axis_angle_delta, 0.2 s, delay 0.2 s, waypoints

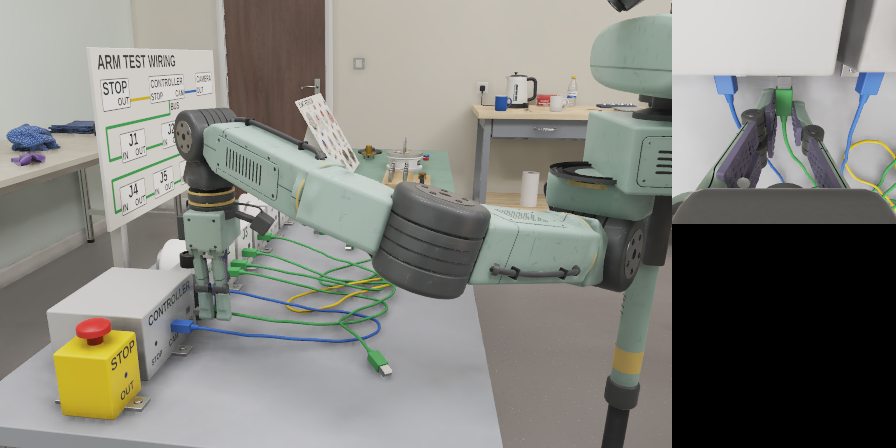R 748 70 52, 0 0 -100, 0 -100 0, 15. Base. Camera 461 804 398, 15 -95 -28, -99 -15 0

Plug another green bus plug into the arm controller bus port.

position: 0.8 0.1 0.0; rotation: 0.39 0.06 0.92 1.0; gripper: 0.0
base: 0.0 0.0 0.0
